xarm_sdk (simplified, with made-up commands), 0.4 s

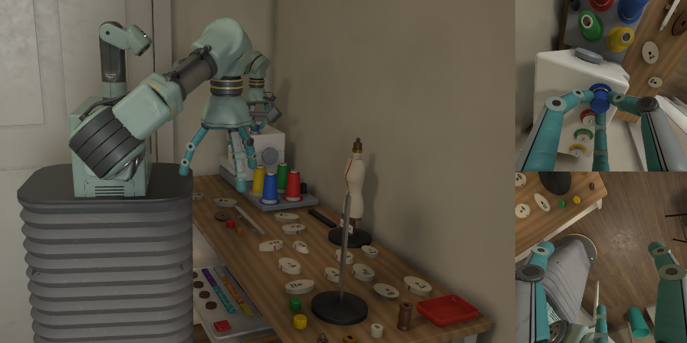R 278 -419 398, 0 0 -100, -71 -71 0, 142, tips 0 -82 147, 71 41 147, -71 41 147. L 469 611 265, 0 0 -100, -42 -91 0, 23, tips 0 18 146, 18 -11 146, -17 -11 146. Base. Camera 206 -1383 696, 13 95 -29, 99 -13 3
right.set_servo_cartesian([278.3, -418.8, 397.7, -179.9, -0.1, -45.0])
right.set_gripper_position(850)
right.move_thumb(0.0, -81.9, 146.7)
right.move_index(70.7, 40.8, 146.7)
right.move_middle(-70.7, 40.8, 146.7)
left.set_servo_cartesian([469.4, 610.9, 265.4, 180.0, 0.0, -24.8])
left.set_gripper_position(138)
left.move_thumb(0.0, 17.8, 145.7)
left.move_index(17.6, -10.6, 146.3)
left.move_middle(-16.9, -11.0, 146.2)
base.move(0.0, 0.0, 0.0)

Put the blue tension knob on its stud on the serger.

right.set_servo_cartesian([278.4, -418.4, 397.9, -179.9, 0.0, -45.0])
right.move_thumb(0.0, -81.8, 146.7)
right.move_index(70.7, 40.8, 146.8)
right.move_middle(-70.7, 40.8, 146.8)
left.set_servo_cartesian([469.4, 611.3, 267.3, 180.0, 0.1, -0.5])
left.set_gripper_position(185)
left.move_thumb(0.0, 22.3, 146.1)
left.move_index(21.2, -12.7, 146.6)
left.move_middle(-21.0, -12.6, 146.5)
